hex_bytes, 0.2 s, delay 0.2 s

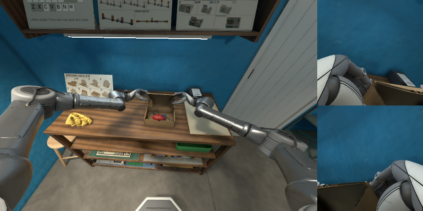R 105 512 595, -88 47 6, 1 -11 99, 32, tips 15 28 134, 25 77 135, 7 76 135, -11 74 131. L -76 506 617, 88 47 -7, -10 5 -99, 20, tips 16 -35 132, 25 -70 134, 7 -73 134, -11 -74 131. Base. Head 1 43. Camera 1505, 0 69 73, 100 0 0

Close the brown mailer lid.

7EE7B681B7FF80777FF497FB81B7F88087DA7F48017DD7F98007E88007B98C28318017F8969CF47FB82F8108047F0808800800800800800800800800800800800
